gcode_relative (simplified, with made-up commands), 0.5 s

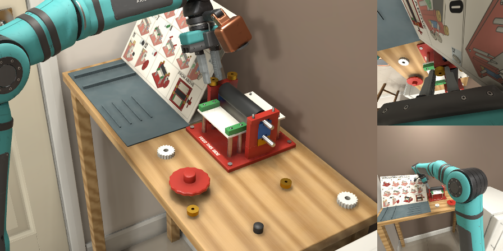R 735 43 139, -5 -42 -90, 99 -11 0, 23. Base. Camera -31 -902 837, 49 66 -57, 81 -59 0

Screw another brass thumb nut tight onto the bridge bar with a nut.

G91 G1 X0.5 Y0.6 Z0.0 A0.0 B0.0 C0.0 S38.1
